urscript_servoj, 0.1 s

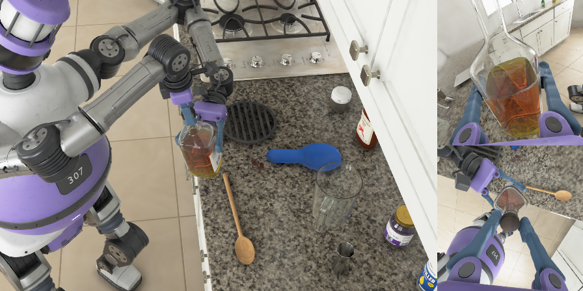R joints 118 -19 -76 54 -70 95 -147, 399 208 1216, 4 22 -97, 73 -67 -12, 34. L joints 62 92 -73 125 -11 35 -97, 405 238 1078, 35 -92 -19, -94 -33 -12, 98. Torso joints 232. Camera 1017 -504 2171, -39 53 -75, 79 61 2
servoj([2.0560, -0.3335, -1.3340, 0.9504, -1.2260, 1.6515, -2.5702]) # right
rq_move(168) # right
servoj([1.0854, 1.6039, -1.2727, 2.1893, -0.1980, 0.6051, -1.7006]) # left
rq_move(6) # left
set_torso([0.232])

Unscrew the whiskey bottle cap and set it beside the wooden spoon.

servoj([2.0570, -0.3318, -1.3335, 0.9552, -1.2246, 1.6513, -2.5645]) # right
rq_move(192) # right
servoj([1.0878, 1.6078, -1.2682, 2.1932, -0.2040, 0.6046, -1.6888]) # left
rq_move(30) # left
